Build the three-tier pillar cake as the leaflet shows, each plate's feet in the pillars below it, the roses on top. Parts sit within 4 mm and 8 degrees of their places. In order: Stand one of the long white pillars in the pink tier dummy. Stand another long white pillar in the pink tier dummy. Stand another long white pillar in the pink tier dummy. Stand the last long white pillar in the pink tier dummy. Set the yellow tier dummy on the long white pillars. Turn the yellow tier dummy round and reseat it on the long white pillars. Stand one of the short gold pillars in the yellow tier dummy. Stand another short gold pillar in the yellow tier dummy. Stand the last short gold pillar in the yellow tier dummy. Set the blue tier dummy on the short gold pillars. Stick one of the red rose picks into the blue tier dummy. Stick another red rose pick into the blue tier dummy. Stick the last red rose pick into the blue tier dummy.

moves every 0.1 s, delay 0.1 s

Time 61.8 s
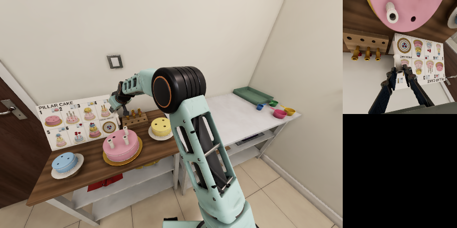C538 R407606396440569541444501417023e503529306

R499496470499481500500
R499497471499481500500
R500498471500482500500
R500499473500483500500
R500499477499486500500
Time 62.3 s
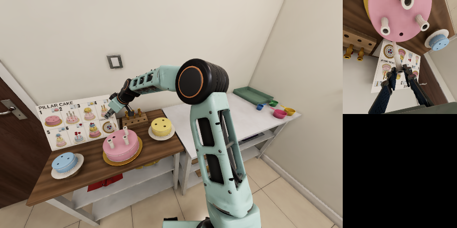C538 R407604380430569519476502403023e517527310

R500502482499488500500
R500504487500492500500
R500505493500495500500
R499503496
hold
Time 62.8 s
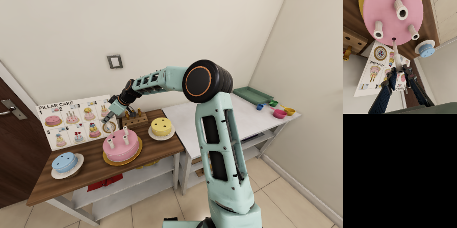C538 R407605372428569506492501400023e521529313

R500500500
hold
R500502500
R500509500499500501500
R501517500
R501527500
